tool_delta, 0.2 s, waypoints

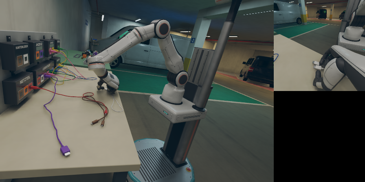R -158 353 973, -28 84 46, 86 1 51, 14, tips 24 41 154, 24 92 156, 9 62 105, -14 57 94, -31 56 85. Base. Camera 1210, 6 31 95, 98 -18 0

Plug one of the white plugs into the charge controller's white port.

R498495501500500500501t500500500i500500501m500500500r500500500l501500500 B500500500
